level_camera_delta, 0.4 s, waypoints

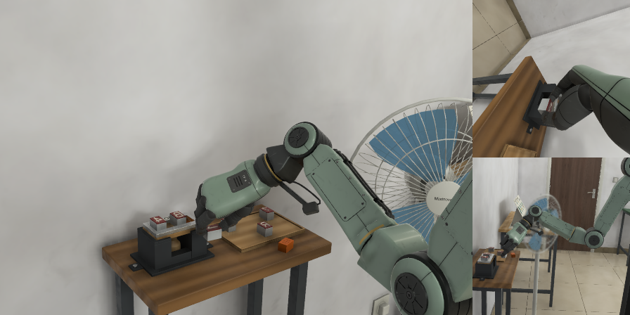R -31 470 954, -30 80 53, -88 -2 -47, 14, tips 19 32 149, 20 77 150, 8 53 81, -14 49 72. Camera 563, 1 32 95, 100 -3 0

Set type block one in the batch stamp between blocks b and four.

R468466510501553501486t501516496i502485496m500501496r500501497
